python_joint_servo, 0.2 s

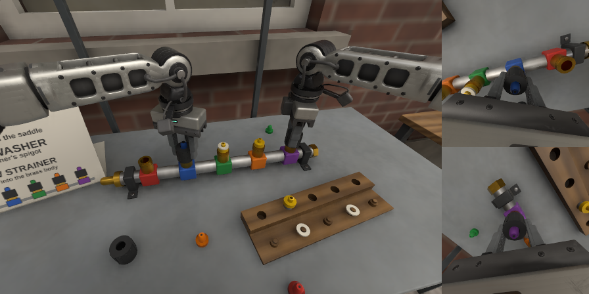R joints 95 39 -97 77 -86 87 140, 535 -235 918, 1 0 -100, -98 22 0, 40. L joints 94 18 -94 79 -86 88 -141, 498 57 918, 0 0 -100, 37 93 0, 40. Torso joints 366. Base. Camera 125 -7 1248, 76 -6 -65, -8 -100 0
right.servo_j([1.656, 0.683, -1.685, 1.342, -1.495, 1.521, 2.448])
right.gripper.move(0.040)
left.servo_j([1.635, 0.320, -1.642, 1.377, -1.500, 1.533, -2.469])
left.gripper.move(0.040)
torso.move(0.366)
base.move(0.000, 0.000, 0.000)

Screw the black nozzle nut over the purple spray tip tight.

right.servo_j([1.655, 0.682, -1.685, 1.339, -1.494, 1.521, 2.446])
right.gripper.move(0.053)
left.servo_j([1.635, 0.320, -1.642, 1.384, -1.500, 1.533, -2.471])
left.gripper.move(0.060)
base.move(0.000, 0.000, 0.001)
